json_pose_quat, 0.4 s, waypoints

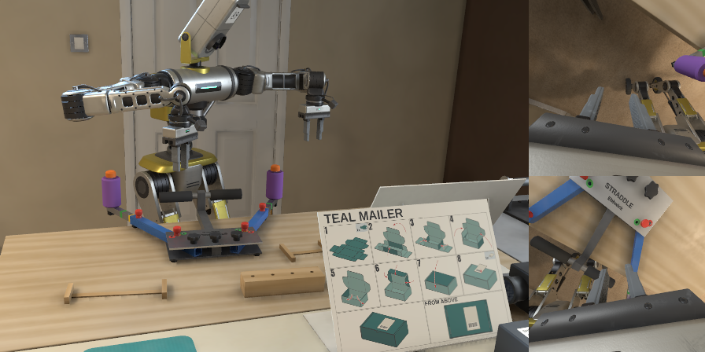R 339 -310 215, 0 0 -100, 26 -97 0, 29. L 340 309 215, 0 0 -100, -26 -96 0, 46. Base. Camera 1605 -1335 670, -65 71 -28, 73 68 4
{"right": {"position": [0.339, -0.310, 0.215], "rotation": [0.001, 0.991, 0.132, 0.000], "gripper": 0.029}, "left": {"position": [0.340, 0.309, 0.215], "rotation": [0.000, 0.991, -0.133, 0.001], "gripper": 0.046}, "base": [0.000, 0.000, 0.000]}

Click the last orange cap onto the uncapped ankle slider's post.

{"done": true}
